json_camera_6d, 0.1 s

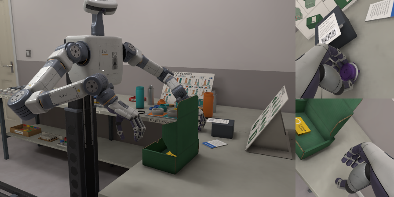R -64 136 922, 5 98 19, 99 -2 -14, 40, tips 15 19 124, 21 75 125, 4 74 125, -13 75 122, -27 76 110. L 277 164 1476, 0 98 20, -95 -6 30, 38, tips 15 -20 124, 21 -74 126, 4 -73 125, -12 -67 122, -28 -69 109. Base. Camera 1280, 0 -98 -20
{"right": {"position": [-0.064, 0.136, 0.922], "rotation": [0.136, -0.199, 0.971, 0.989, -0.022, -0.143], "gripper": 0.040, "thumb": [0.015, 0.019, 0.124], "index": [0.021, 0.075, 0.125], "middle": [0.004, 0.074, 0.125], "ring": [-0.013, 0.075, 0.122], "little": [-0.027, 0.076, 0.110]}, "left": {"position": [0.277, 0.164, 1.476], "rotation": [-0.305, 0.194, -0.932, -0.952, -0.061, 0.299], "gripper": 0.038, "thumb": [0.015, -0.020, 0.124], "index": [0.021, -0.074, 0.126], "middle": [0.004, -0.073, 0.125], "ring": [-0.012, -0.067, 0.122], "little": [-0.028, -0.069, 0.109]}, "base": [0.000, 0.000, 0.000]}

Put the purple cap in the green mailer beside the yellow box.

{"right": {"position": [-0.064, 0.136, 0.922], "rotation": [0.136, -0.199, 0.971, 0.989, -0.023, -0.143], "gripper": 0.040, "thumb": [0.015, 0.019, 0.124], "index": [0.021, 0.074, 0.125], "middle": [0.004, 0.074, 0.125], "ring": [-0.013, 0.075, 0.122], "little": [-0.027, 0.076, 0.110]}, "left": {"position": [0.277, 0.143, 1.472], "rotation": [-0.305, 0.193, -0.933, -0.952, -0.062, 0.298], "gripper": 0.024, "thumb": [0.016, -0.034, 0.121], "index": [0.020, -0.066, 0.124], "middle": [0.004, -0.067, 0.124], "ring": [-0.012, -0.068, 0.122], "little": [-0.028, -0.068, 0.109]}, "base": [0.000, 0.000, 0.000]}
